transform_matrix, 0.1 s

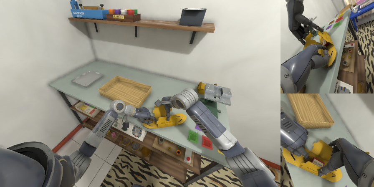R 538 -22 876, -1 -1 -100, 92 40 -2, 69, tips 15 -10 124, 15 105 124, 6 43 74, -10 40 67, -21 39 60. L 485 74 792, 10 -24 -97, -39 88 -26, 0, tips 32 -78 94, 28 -110 121, 5 -40 64, -10 -38 59, -22 -37 55. Base. Camera 114 21 1370, 73 19 -66, 25 -97 0
right matrix: -0.396 0.918 -0.015 0.538 0.918 0.396 -0.007 -0.022 0.000 -0.016 -1.000 0.876; gripper: 0.069; thumb: 0.015 -0.010 0.124; index: 0.015 0.105 0.124; middle: 0.006 0.043 0.074; ring: -0.010 0.040 0.067; little: -0.021 0.039 0.060
left matrix: -0.914 -0.392 0.105 0.485 -0.406 0.883 -0.236 0.074 0.000 -0.259 -0.966 0.792; gripper: 0.000; thumb: 0.032 -0.078 0.094; index: 0.028 -0.110 0.121; middle: 0.005 -0.040 0.064; ring: -0.010 -0.038 0.059; little: -0.022 -0.037 0.055
base: 0.000 0.000 0.000

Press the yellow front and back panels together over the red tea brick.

right matrix: -0.396 0.918 0.001 0.534 0.918 0.396 -0.002 -0.024 -0.002 0.000 -1.000 0.877; thumb: 0.016 -0.009 0.124; middle: 0.006 0.043 0.075
left matrix: -0.915 -0.392 0.097 0.484 -0.403 0.888 -0.221 0.075 0.000 -0.242 -0.970 0.789; index: 0.029 -0.104 0.124; middle: 0.005 -0.040 0.065; ring: -0.010 -0.037 0.058
